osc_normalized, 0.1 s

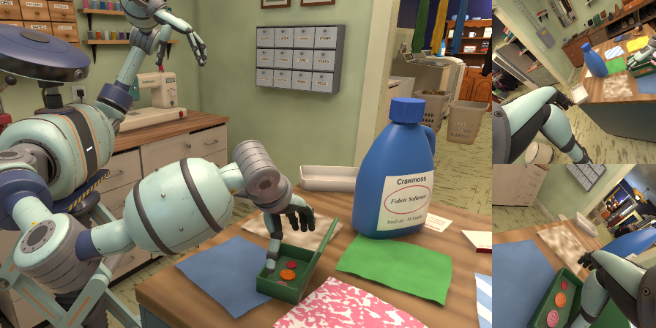R 647 -354 62, 14 -7 -99, 43 90 0, 96, tips 14 -27 114, 21 121 114, 4 122 116, -12 122 112. L 378 73 370, 0 0 -100, -100 0 0, 96, tips 15 12 123, 21 -106 124, 4 -106 125, -13 -107 122. Camera 587 -894 429, -3 94 -35, 100 3 0

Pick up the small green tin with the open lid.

[0.000, 0.000, -0.032, 0.000, 0.000, 0.000, -1.00, 0.000, 0.000, 0.000, 0.000, 0.000, 0.000, 0.000, 0.000, 0.000, 0.000, 0.000, 0.000, 0.000, 0.000, 0.000, 0.000, 0.000, 0.000, -1.00, 0.000, 0.000, 0.000, 0.000, 0.000, 0.000, 0.000, 0.000, 0.000, 0.000, 0.000, 0.000]
